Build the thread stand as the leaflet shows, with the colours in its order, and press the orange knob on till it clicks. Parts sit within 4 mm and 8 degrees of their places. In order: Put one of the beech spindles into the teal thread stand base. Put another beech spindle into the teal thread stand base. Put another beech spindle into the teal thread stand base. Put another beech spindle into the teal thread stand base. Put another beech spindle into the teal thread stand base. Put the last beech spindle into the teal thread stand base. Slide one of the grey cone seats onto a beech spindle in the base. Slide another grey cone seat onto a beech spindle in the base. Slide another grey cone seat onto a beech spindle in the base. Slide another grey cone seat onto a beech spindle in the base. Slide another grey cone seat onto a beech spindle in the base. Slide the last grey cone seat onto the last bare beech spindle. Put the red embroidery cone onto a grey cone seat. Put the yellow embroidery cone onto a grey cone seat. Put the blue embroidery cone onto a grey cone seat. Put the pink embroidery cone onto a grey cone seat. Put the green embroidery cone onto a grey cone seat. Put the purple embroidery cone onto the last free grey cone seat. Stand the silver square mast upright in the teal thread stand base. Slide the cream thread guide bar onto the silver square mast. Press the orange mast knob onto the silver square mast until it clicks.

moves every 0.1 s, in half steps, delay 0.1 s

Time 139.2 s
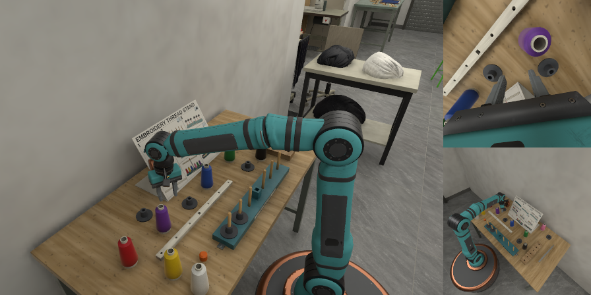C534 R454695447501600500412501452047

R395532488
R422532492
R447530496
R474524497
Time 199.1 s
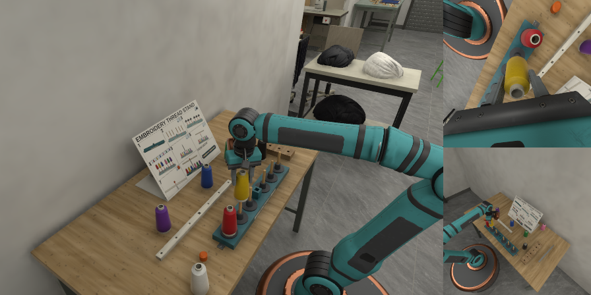C534 R525667440500600501403500476047

hold
hold
R502514499
R502534499
R502566499
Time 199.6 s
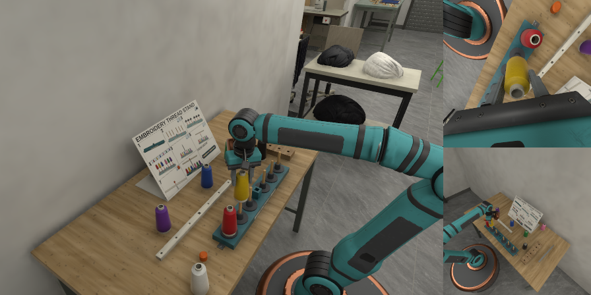C534 R525668439500600501403500476047

R502584499
R502592499
R502586500
R500570500
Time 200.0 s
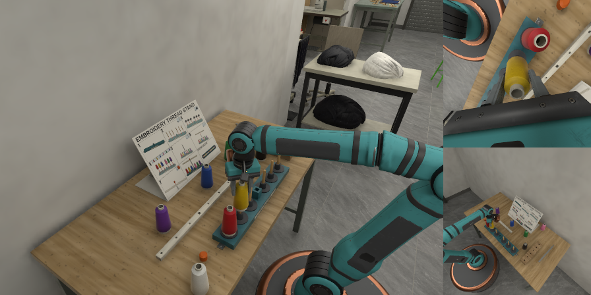C534 R525681439500600500403501476047

R500554500
R500532498
R502518499
R502506499
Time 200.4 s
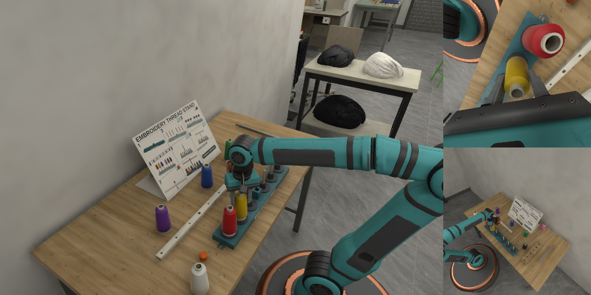C534 R525692439501600500403501476047

hold
hold
hold
R502498499500502500511
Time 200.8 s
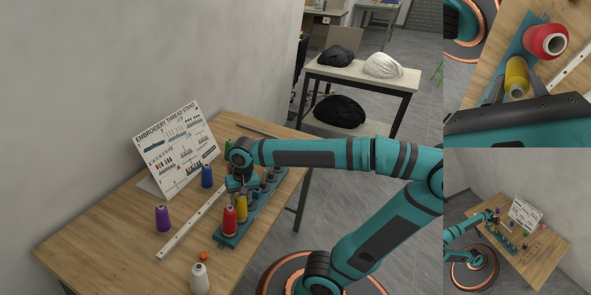C534 R525693439500600501403500476047

hold
hold
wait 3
R502482500
R502464500
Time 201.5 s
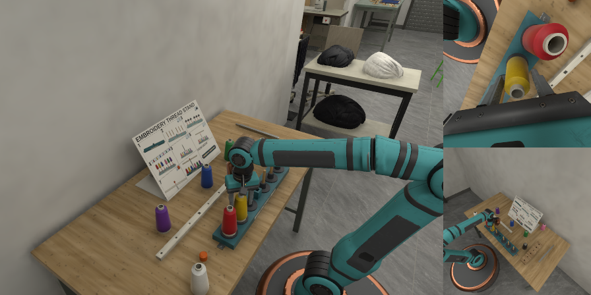C534 R525693439500600501403500477058

R502438500
R500422500
R496422507
R487434520500500500503
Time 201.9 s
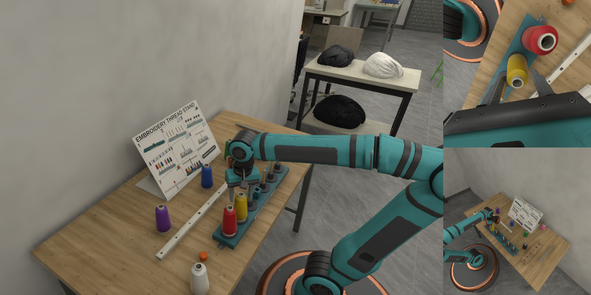C534 R525685439500600501403500477058

R468454548
R447472576500498500503
R432488599
R425500610500500500504
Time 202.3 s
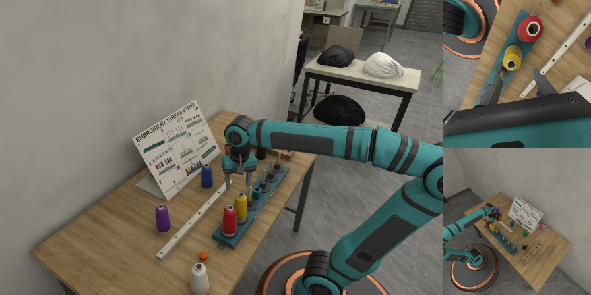C534 R522676444500600501403500477064

R423508615500500500500
R425512616
R425514616
R425514614
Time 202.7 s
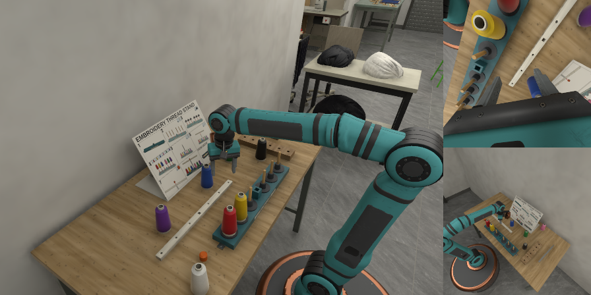C534 R507677465500600500403500476068

R430518604
R439520592
R454524569
R468526548
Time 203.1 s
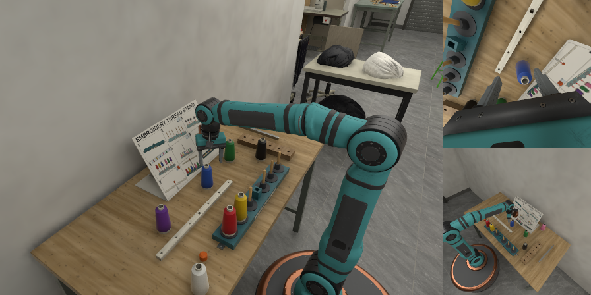C534 R495680484501600500403500476068

R484522525
R494516509
hold
hold
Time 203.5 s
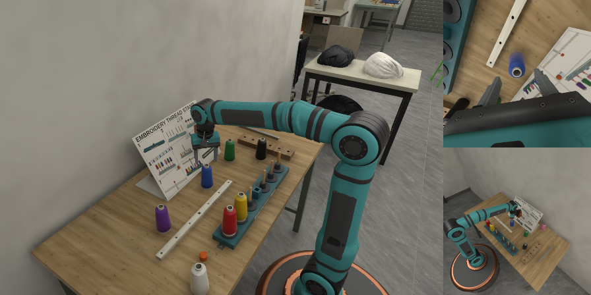C534 R490684491500600500403500476068

hold
R500510498
R502524500
R502546500
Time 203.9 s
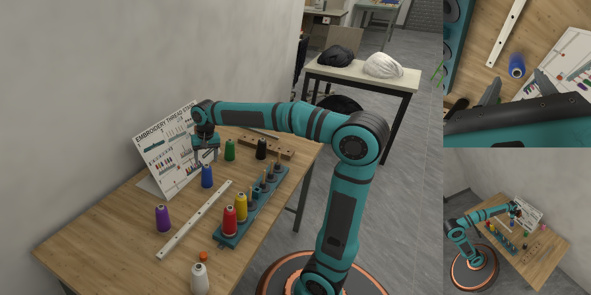C534 R490685490500600500403500476068

R502560500
R502566499
R500562498
R500546498
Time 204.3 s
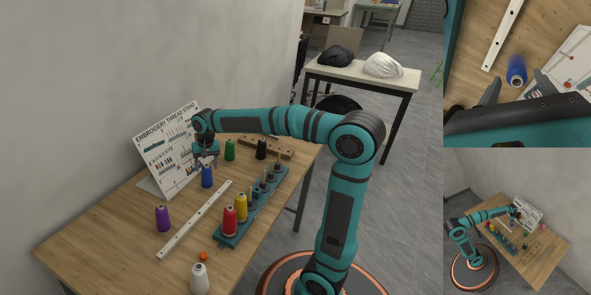C534 R490696491500600500403500476068

R500530498
R502514499
hold
hold
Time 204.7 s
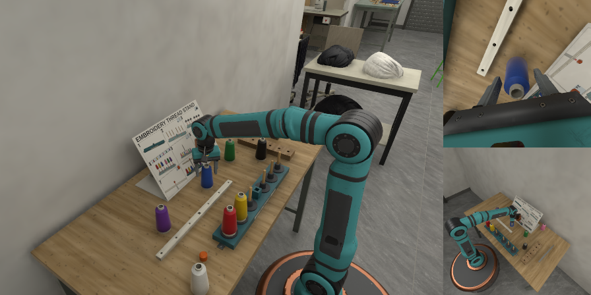C534 R490701491500600500403500476068

R500498498500500502460
R500498498500500502460
R500498498500500500460
R500498498500500500490
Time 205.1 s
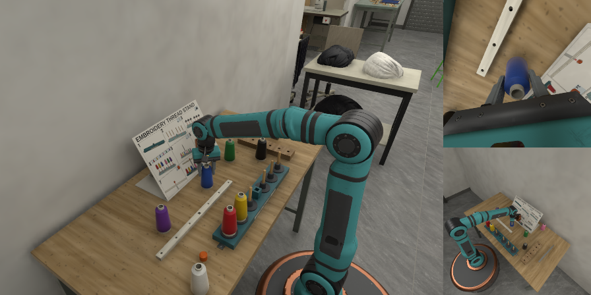C534 R490701491500600500403500476047

R500498498500500500490
R502498499500500500490
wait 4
R502484499
R505468495
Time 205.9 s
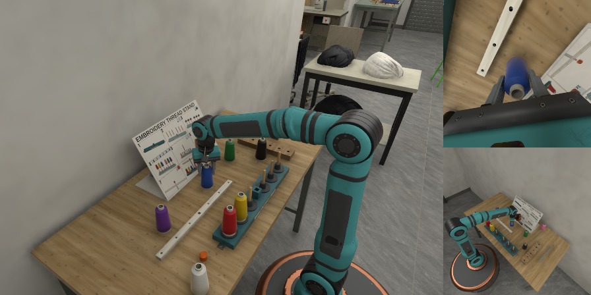C534 R491701491500600500403500476047

R521446482
R541434467
R566424450
R581422437
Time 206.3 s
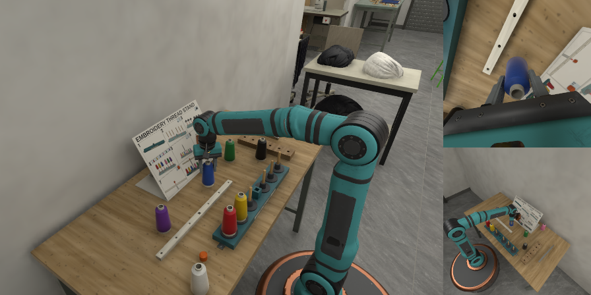C534 R493695488500600500403500476047

R589424429
R592428428
R594430426500500500500
R596430426
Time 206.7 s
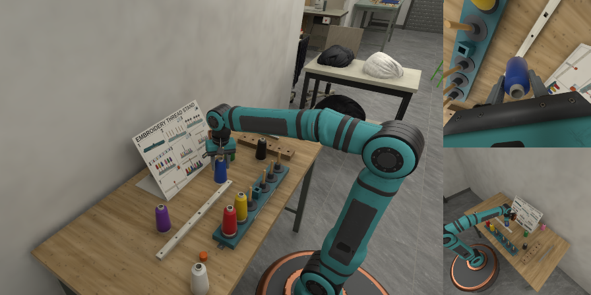C534 R506683479500600500403500476047

R594432426
R591436429
R581446435
R573460446
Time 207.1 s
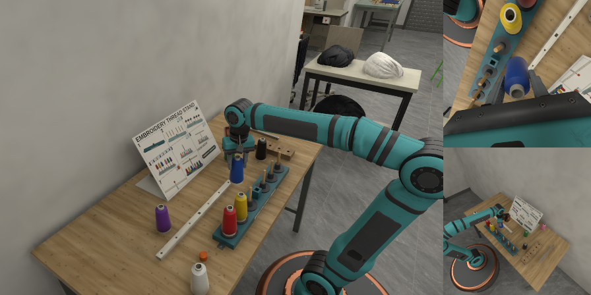C534 R522672466499600501403500476047

R555480458
R540498471
R521508482
R510510492
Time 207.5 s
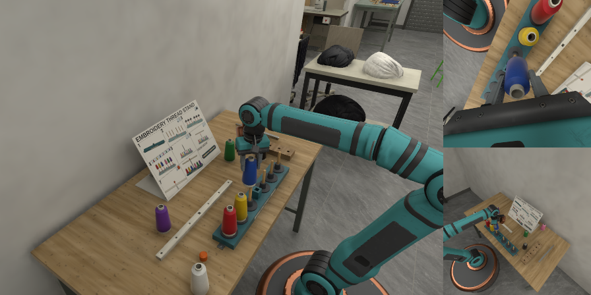C534 R534666457500600500403500476047

hold
hold
hold
R500516500
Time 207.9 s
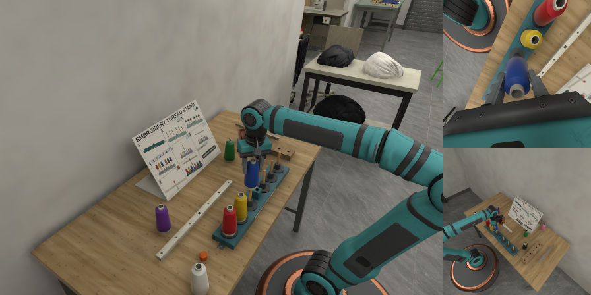C534 R535668456500600500403500476047

R502536500
R502566500
R502584499
R500592498
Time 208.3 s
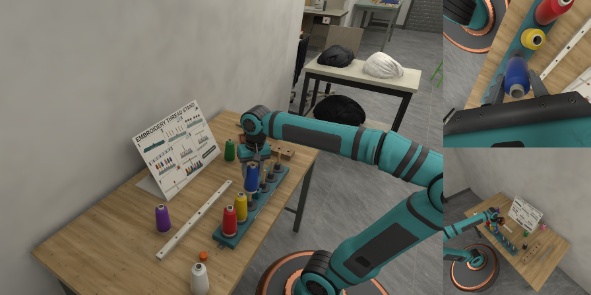C534 R535675456500600500403500476047

R500588498
R502570499
R502554499
R502534500
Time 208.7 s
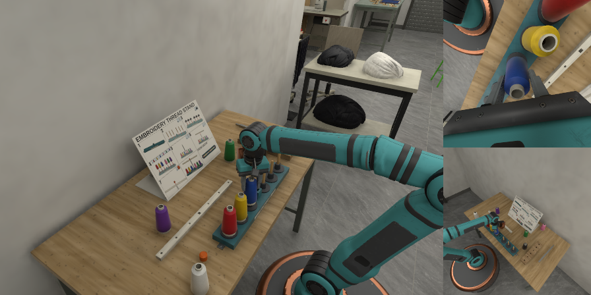C534 R535690456500600500403500476047

R502520500
hold
hold
hold
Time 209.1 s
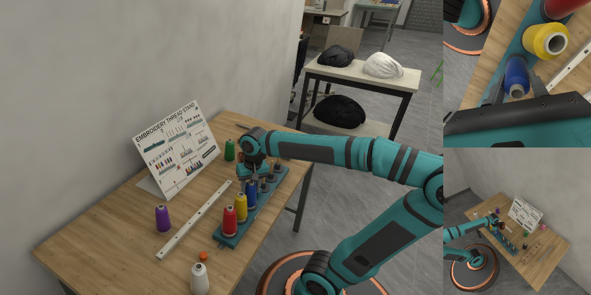C534 R535694456500600500403500476047

R502498499500500500512
hold
hold
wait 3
R500484498
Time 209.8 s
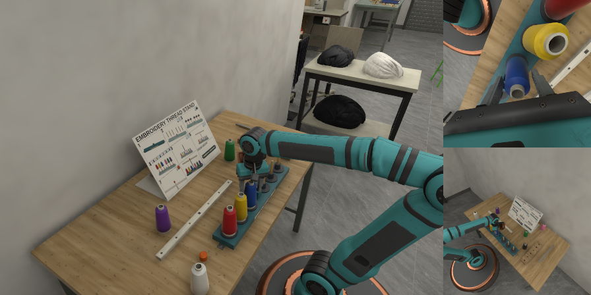C534 R535693456500600500403500476059

R500466498
R500440498
R502422500
R500420508
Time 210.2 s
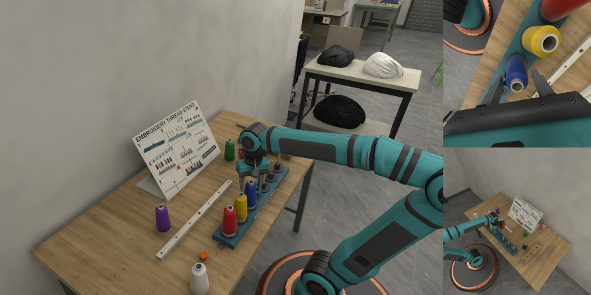C534 R535689456500600500403500476059

R495426519
R484442550
R474452580
R468466607
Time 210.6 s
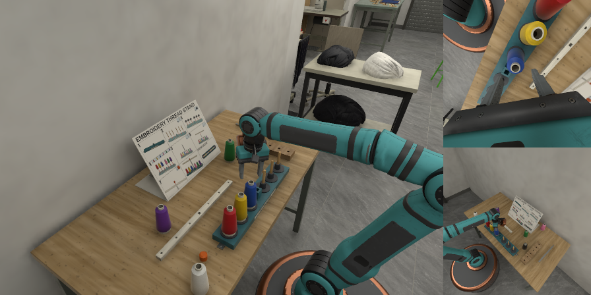C534 R534675461500600500403500476059

R462476623
R461484628
R460488630500500500503
R461490628
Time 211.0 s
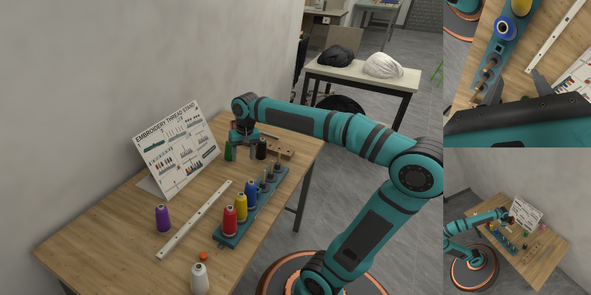C534 R527671481500600500403500476059

R461490628500504500500
R461490628498510500500
R462490627494520499503
R460490624490526498500
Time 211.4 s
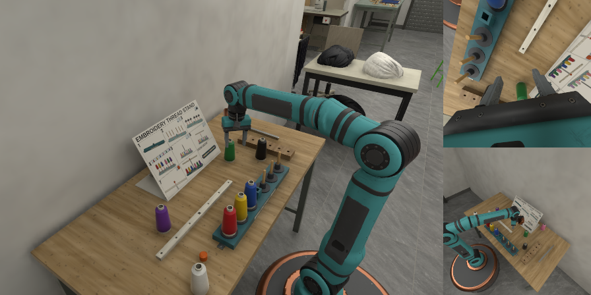C534 R520670504500600498402500479065

R458490624488530498500
R456490623486534500500
R456490622484536500503
R456488622484538501500
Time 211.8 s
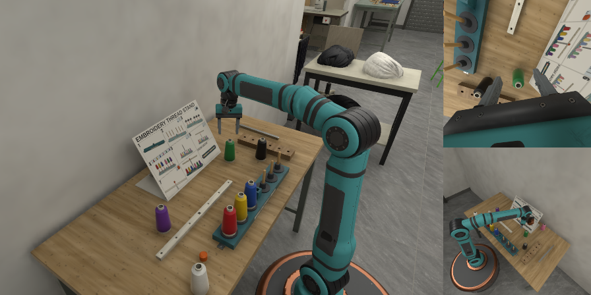C534 R512668526500600491400500498068

R453488622484538500500
R450486621484538503500
R446486619484538504500
R444484618485538505500
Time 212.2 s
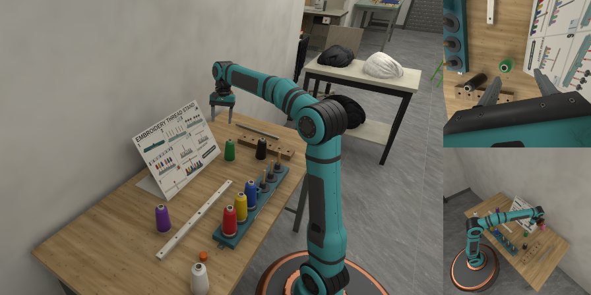C534 R505667544497598482402500518068

R439484615485536506500
R434482612485534507500
R431484608488530507500
R431492599489526505500
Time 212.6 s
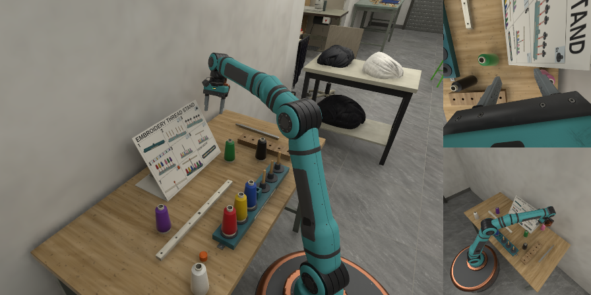C534 R493664567488596474409500541068

R432506590491522504500
R443528573
R455550558
R469568537501502502500
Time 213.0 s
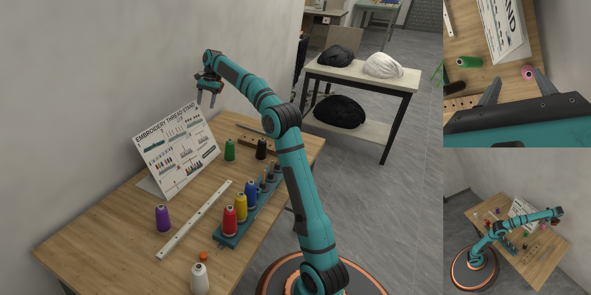C534 R483667583483594471414501551068

R479578524
R488572512
R496558505
R497536499
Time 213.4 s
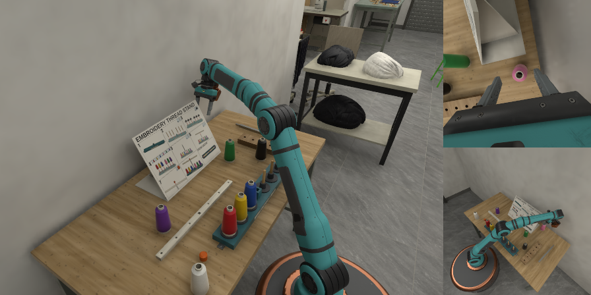C534 R479680588482594471414500552068

R501518497
R501506497
hold
hold
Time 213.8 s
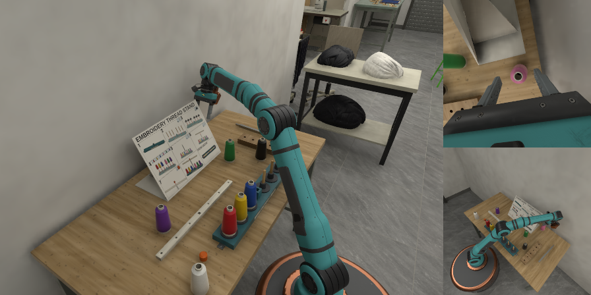C534 R479684588482594471414500552068

hold
hold
R500496496
hold
R500494496
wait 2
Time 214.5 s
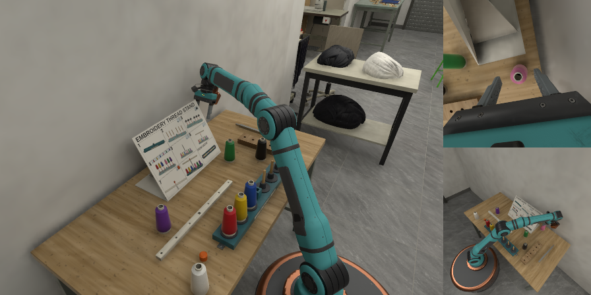C534 R478684588482594471414500552068

hold
R501510497
R502524499
R502548499
R502562499
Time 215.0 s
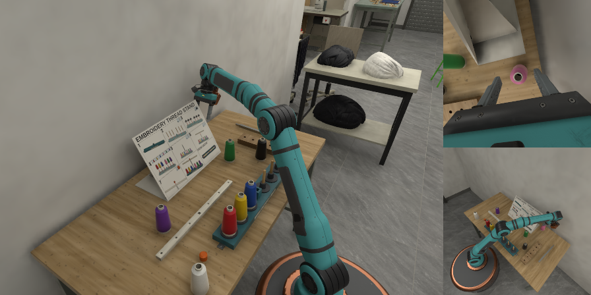C534 R478685588482594471414500552068

R501568497
R501562497
R501546497500500500500
R502530499
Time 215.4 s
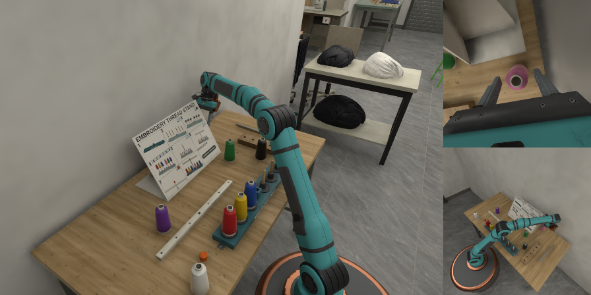C534 R478697588482594471414500552068

R502514499
hold
hold
R501496497500500500460
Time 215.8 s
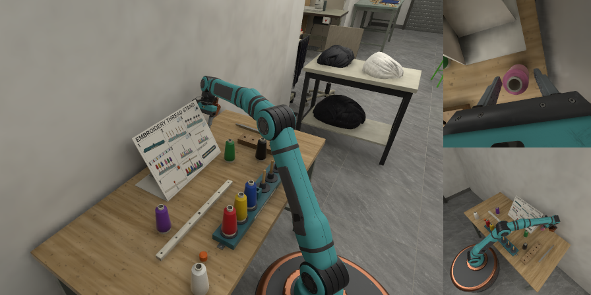C534 R479701588482594471414500552068

R501496497500500500460
R501496497500500500460
R501496497500500500460
R501496497500500500490
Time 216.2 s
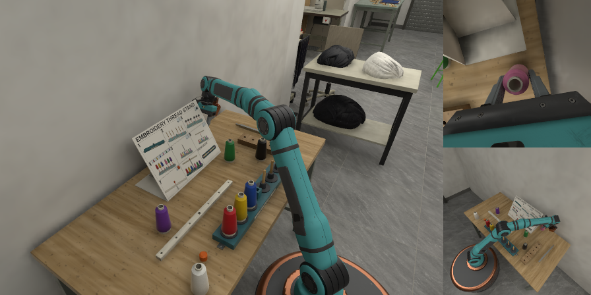C534 R479701588482594471414500552047

R501496497500500500490
R501496497500500500490
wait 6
R502482496
R509466495
R528446485
R552434473
R582430457
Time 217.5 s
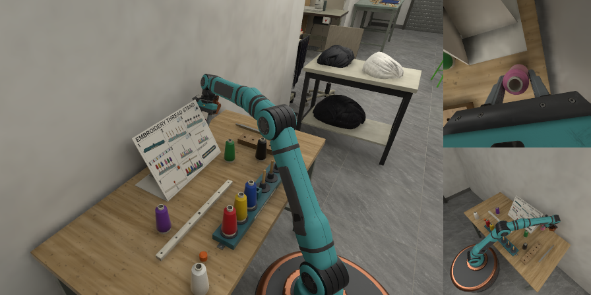C534 R479698588482594471414500552047

R602432448
R615440442
R617446438
R619452434
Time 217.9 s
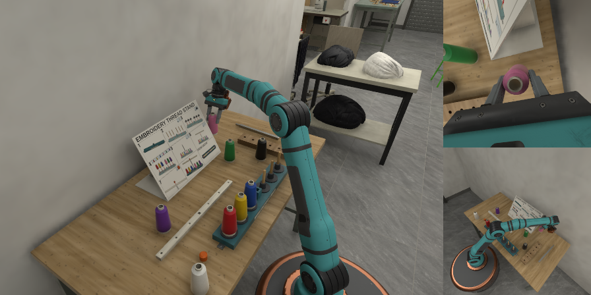C534 R495686580482594471415500552047

R615454427
R610456419
R599458409
R591460400
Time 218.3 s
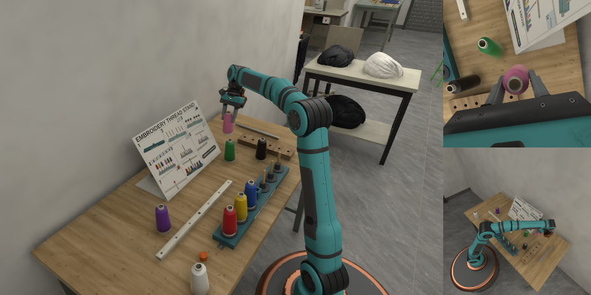C534 R515679568482594471415500552047

R583462391
R575466381
R568468377
R558472373
